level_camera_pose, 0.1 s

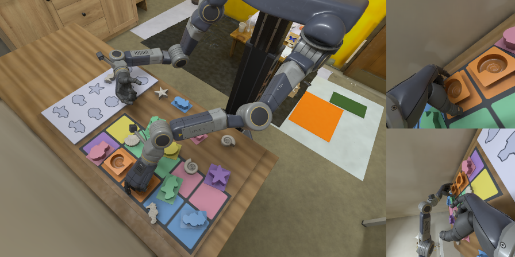R -190 620 547, 76 -33 -56, -35 52 -78, 46, tips 15 5 125, 15 88 125, 7 43 74, -10 40 66, -21 39 59. L -148 747 240, 0 100 0, 63 1 78, 62, tips 15 6 124, 15 -99 125, 6 -43 74, -10 -40 65, -21 -39 59. Base. Camera 783, 5 84 53, 100 -6 0
R452655387576467444465552422046t500500500i500500500m500500500r500500500l500500500 L463687310500600500563501578062t500500500i500500500m500500500r500500500l500500500 B500500500

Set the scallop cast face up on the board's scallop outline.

R452656385584477450464546419039t500507500i500493500m500500498r500500499l500500499 L463682310500600500563500578061
